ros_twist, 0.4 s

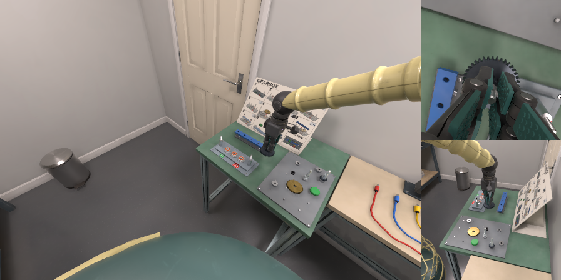R 700 164 104, 1 0 -100, -99 11 -1, 9. Camera 115 51 641, 57 45 -69, 63 -78 0

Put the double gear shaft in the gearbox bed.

twist: {linear: {x: -0.117, y: 0.211, z: -0.017}, angular: {x: 0.00, y: 0.00, z: 0.00}}
gripper: {position: 0.000}
